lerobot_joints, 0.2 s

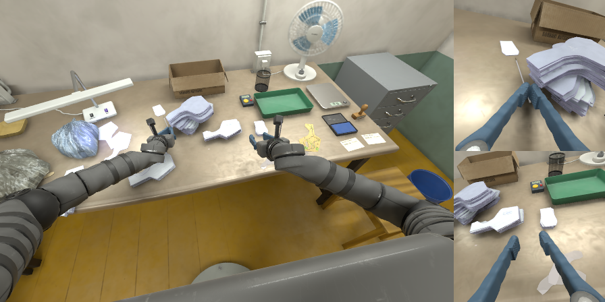R joints 19 47 -44 124 23 -79 -99, 563 -231 110, 82 2 -57, 3 -100 1, 40. L joints 54 27 -85 71 0 -43 -76, 762 141 21, 88 -12 -45, -11 -99 5, 0. Camera 94 -14 669, 60 -11 -79, -18 -98 0
{"right_j1.pos": 18.9, "right_j2.pos": 46.8, "right_j3.pos": -44.3, "right_j4.pos": 124.1, "right_j5.pos": 23.5, "right_j6.pos": -78.5, "right_j7.pos": -99.0, "right_grip.pos": 32, "left_j1.pos": 53.6, "left_j2.pos": 27.0, "left_j3.pos": -84.8, "left_j4.pos": 71.1, "left_j5.pos": 0.5, "left_j6.pos": -42.9, "left_j7.pos": -76.2, "left_grip.pos": 0}

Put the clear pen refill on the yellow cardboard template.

{"right_j1.pos": 20.2, "right_j2.pos": 43.9, "right_j3.pos": -45.5, "right_j4.pos": 124.2, "right_j5.pos": 24.6, "right_j6.pos": -79.3, "right_j7.pos": -101.2, "right_grip.pos": 32, "left_j1.pos": 53.7, "left_j2.pos": 26.2, "left_j3.pos": -84.9, "left_j4.pos": 69.2, "left_j5.pos": -0.1, "left_j6.pos": -41.6, "left_j7.pos": -76.1, "left_grip.pos": 0}
